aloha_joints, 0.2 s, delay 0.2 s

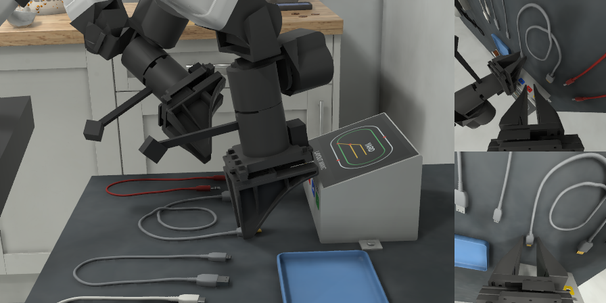R joints 19 46 78 48 93 17, 475 -151 13, 16 0 -99, -3 100 -1, 27. L joints 34 28 120 -25 78 58, 442 -41 72, 57 -62 -53, -2 64 -77, 13. Camera 345 -876 361, 15 93 -32, 99 -17 -4
[0.590, 0.481, 2.099, -0.435, 1.368, 1.008, 0.17, 0.335, 0.796, 1.353, 0.844, 1.624, 0.301, 0.36]

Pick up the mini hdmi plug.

[0.590, 0.482, 2.099, -0.437, 1.369, 1.010, 0.17, 0.334, 0.796, 1.353, 0.845, 1.623, 0.301, 0.18]
